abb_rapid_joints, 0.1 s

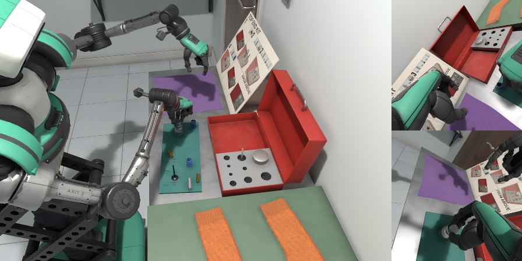R joints 55 3 -59 92 39 -75 7, 455 168 73, 1 0 -100, 51 86 0, 15, tips 15 30 124, 24 60 126, 6 58 125, -10 40 65, -21 40 58. L joints 56 63 -32 101 78 -75 -5, 546 301 194, 0 0 -100, -86 51 0, 28, tips 15 -17 125, 15 -77 126, 6 -43 74, -10 -40 66, -21 -39 60. Torso joints 235. Base. Camera 448 -660 836, 6 71 -70, 99 -12 -3
T_ROB_R: MoveAbsJ [54.7,2.6,-58.5,92.0,38.6,-75.3,7.4], vmax, fine, tool0;
T_ROB_R: g_MoveTo 14.5;
T_ROB_R: Set_thumb [15.4,29.6,124.2];
T_ROB_R: Set_index [23.8,59.8,125.6];
T_ROB_R: Set_middle [6.0,58.4,125.4];
T_ROB_R: Set_ring [-10.0,40.1,65.0];
T_ROB_R: Set_little [-21.2,39.6,58.3];
T_ROB_L: MoveAbsJ [56.2,63.4,-32.2,101.2,78.4,-74.6,-4.6], vmax, fine, tool0;
T_ROB_L: g_MoveTo 28.1;
T_ROB_L: Set_thumb [14.9,-16.8,124.7];
T_ROB_L: Set_index [15.4,-76.5,125.8];
T_ROB_L: Set_middle [6.3,-43.4,74.1];
T_ROB_L: Set_ring [-9.6,-40.1,65.7];
T_ROB_L: Set_little [-21.3,-38.8,59.7];
Set_torso [235.0];
Set_base [0.0,0.0,0.0];

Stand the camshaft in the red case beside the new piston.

T_ROB_R: g_MoveTo 0.0;
T_ROB_R: Set_thumb [16.2,44.2,120.0];
T_ROB_R: Set_index [22.8,52.7,122.6];
T_ROB_R: Set_middle [6.0,50.2,122.4];
T_ROB_R: Set_ring [-10.0,40.1,61.3];
T_ROB_R: Set_little [-20.1,39.6,55.9];
T_ROB_L: g_MoveTo 27.6;
T_ROB_L: Set_thumb [15.0,-16.9,124.7];
T_ROB_L: Set_middle [6.3,-43.4,74.2];
T_ROB_L: Set_ring [-9.7,-40.7,64.9];
T_ROB_L: Set_little [-20.8,-39.0,59.2];
